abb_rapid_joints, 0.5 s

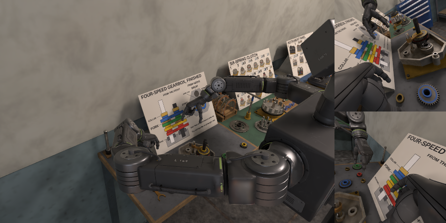R joints 71 40 -80 87 97 -47 7, 557 -68 152, -27 33 -91, 77 63 0, 48, tips 13 -2 105, 13 81 105, 6 36 62, -9 34 55, -18 33 50. L joints 78 42 -98 73 125 -53 -56, 550 163 88, -17 -8 -98, -31 95 -2, 39, tips 13 -4 105, 13 -74 105, 6 -36 62, -8 -33 54, -18 -32 49. Torso joints 809. Base. Camera -58 611 825, 62 -54 -57, -64 -77 3
T_ROB_R: MoveAbsJ [70.9,40.1,-79.9,87.2,96.5,-47.4,6.5], vmax, fine, tool0;
T_ROB_R: g_MoveTo 47.8;
T_ROB_R: Set_thumb [12.7,-1.9,104.5];
T_ROB_R: Set_index [12.8,80.6,105.4];
T_ROB_R: Set_middle [5.6,36.3,62.0];
T_ROB_R: Set_ring [-8.7,34.3,55.1];
T_ROB_R: Set_little [-18.3,33.1,50.1];
T_ROB_L: MoveAbsJ [77.5,42.4,-97.8,73.4,125.5,-52.9,-55.5], vmax, fine, tool0;
T_ROB_L: g_MoveTo 38.7;
T_ROB_L: Set_thumb [12.5,-4.0,104.6];
T_ROB_L: Set_index [12.8,-74.3,105.2];
T_ROB_L: Set_middle [5.6,-36.3,61.8];
T_ROB_L: Set_ring [-8.0,-32.8,54.0];
T_ROB_L: Set_little [-17.7,-32.2,48.8];
Set_torso [808.8];
Set_base [0.0,0.0,0.0];

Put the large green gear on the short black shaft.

T_ROB_R: MoveAbsJ [70.8,40.0,-79.9,87.0,96.5,-47.3,6.4], vmax, fine, tool0;
T_ROB_R: g_MoveTo 48.2;
T_ROB_R: Set_thumb [13.2,-2.3,104.5];
T_ROB_R: Set_index [12.8,80.8,105.4];
T_ROB_R: Set_middle [5.6,37.1,61.3];
T_ROB_R: Set_ring [-8.7,34.3,55.3];
T_ROB_R: Set_little [-18.1,33.1,50.2];
T_ROB_L: MoveAbsJ [73.0,48.4,-97.4,64.2,130.1,-49.0,-53.8], vmax, fine, tool0;
T_ROB_L: g_MoveTo 38.4;
T_ROB_L: Set_thumb [12.6,-4.4,104.6];
T_ROB_L: Set_index [12.8,-75.1,105.4];
T_ROB_L: Set_middle [5.6,-36.4,61.6];
T_ROB_L: Set_ring [-8.0,-33.8,55.0];
T_ROB_L: Set_little [-17.8,-33.2,50.3];
Set_torso [810.3];
Set_base [0.0,0.1,0.0];
